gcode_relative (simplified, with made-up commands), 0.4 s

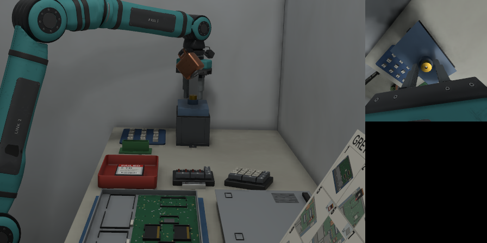R 702 320 153, 0 0 -100, 77 -63 0, 40. Camera 227 -1626 501, 22 95 -21, 98 -22 2

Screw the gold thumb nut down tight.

G91 G1 X-0.7 Y0.1 Z10.0 A0.0 B0.0 C0.0 S50.5
